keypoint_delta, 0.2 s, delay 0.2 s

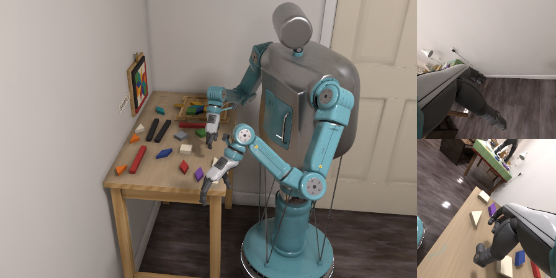R 15 995 1562, 0 100 1, -30 1 -95, 35, tips 15 12 111, 15 81 112, 6 44 74. L 21 904 1118, 0 100 0, 76 0 66, 96, tips 15 12 123, 21 -106 124, 4 -106 125. Base. Camera 1052, 0 53 85, 100 0 0

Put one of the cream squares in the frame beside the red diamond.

R499509363497500499503499497t500500500i500500500m500500500 L500500500500500500500500500 B500500500
